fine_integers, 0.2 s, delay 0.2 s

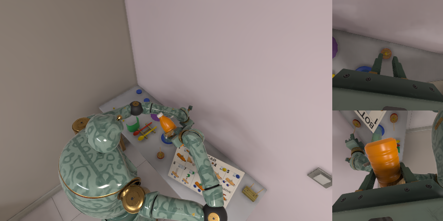R 404 -119 411, 15 67 -72, -98 2 -19, 64. L 661 -14 151, 42 1 -91, 0 -100 -1, 27. Base. Camera 15 -481 1230, 44 48 -76, 74 -68 0
40425,-11893,41106,-17723,16768,5032,6434,66058,-1393,15053,-30627,-33,-6727,2744,0,0,0

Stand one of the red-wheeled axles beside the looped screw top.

40429,-11883,41113,-17721,16768,5033,6175,67085,-1747,12003,-30610,-159,-6707,2744,-4,-3,-3
